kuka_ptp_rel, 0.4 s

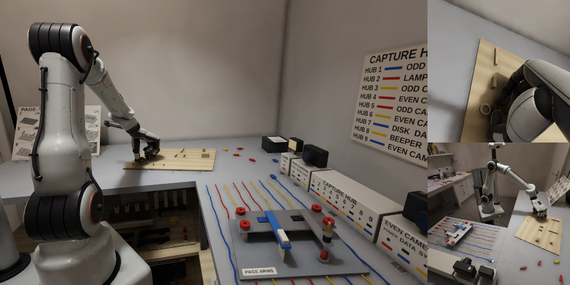R joints -50 11 112 -48 35 52, 481 425 7, -1 0 -100, 95 32 -1, 6, tips 24 47 155, 25 87 156, 9 61 105, -14 57 94, -31 55 84. Torso joints 333. Base. Camera -17 -500 380, 71 65 -27, 67 -74 0

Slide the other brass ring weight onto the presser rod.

GRIP(0.3)
SET_thumb({thumb_x 0.1, thumb_y 2.7, thumb_z 0.1})
SET_index({index_x 0.9, index_y -5.7, index_z -0.5})
